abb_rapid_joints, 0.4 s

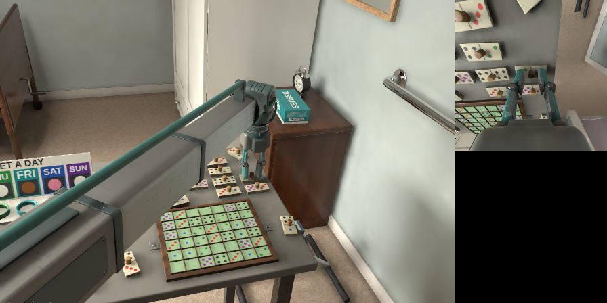R joints 70 85 213 236 0 -85 -38, 366 -848 830, 0 0 -100, -53 -85 0, 26. Torso joints 645. Base. Camera -230 -140 1485, 59 -60 -54, -69 -72 4
MoveAbsJ [69.5,85.2,212.8,235.7,-0.2,-85.3,-37.8], vmax, fine, tool0;
g_MoveTo 26.5;
Set_torso [644.9];
Set_base [0.0,0.0,0.0];

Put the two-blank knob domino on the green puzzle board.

MoveAbsJ [69.5,85.1,212.7,235.6,-0.2,-85.1,-37.8], vmax, fine, tool0;
g_MoveTo 8.3;
Set_base [0.1,0.1,0.0];
